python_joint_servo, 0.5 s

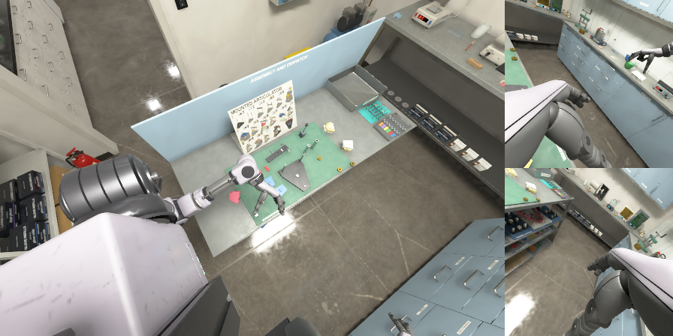R joints -21 44 119 26 -55 23, 400 -419 249, 0 0 -100, 100 0 0, 96, tips 15 -12 123, 26 105 124, 5 106 125, -11 40 66, -27 38 59. L joints -14 6 120 60 -90 8, 298 94 244, -50 -67 -55, -86 47 21, 96, tips 15 12 123, 26 -105 124, 5 -106 125, -16 -106 122, -40 -102 103. Torso joints 752. Base. Head 58 68. Camera 190 49 961, 20 32 -93, 85 -53 0
right.servo_j([-0.375, 0.763, 2.069, 0.453, -0.964, 0.409])
right.gripper.move(0.096)
right.move_thumb(0.015, -0.012, 0.123)
right.move_index(0.026, 0.105, 0.124)
right.move_middle(0.005, 0.106, 0.125)
right.move_ring(-0.011, 0.040, 0.066)
right.move_little(-0.027, 0.038, 0.059)
left.servo_j([-0.243, 0.102, 2.093, 1.045, -1.574, 0.136])
left.gripper.move(0.096)
left.move_thumb(0.015, 0.012, 0.123)
left.move_index(0.026, -0.105, 0.124)
left.move_middle(0.005, -0.106, 0.125)
left.move_ring(-0.016, -0.106, 0.122)
left.move_little(-0.040, -0.102, 0.103)
torso.move(0.752)
base.move(0.000, 0.000, 0.000)
head.move(1.013, 1.182)

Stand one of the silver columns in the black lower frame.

right.servo_j([-0.374, 0.763, 2.068, 0.453, -0.964, 0.409])
right.move_little(-0.027, 0.038, 0.060)
left.servo_j([-0.242, 0.101, 2.092, 1.045, -1.574, 0.136])
base.move(0.002, -0.024, 0.109)
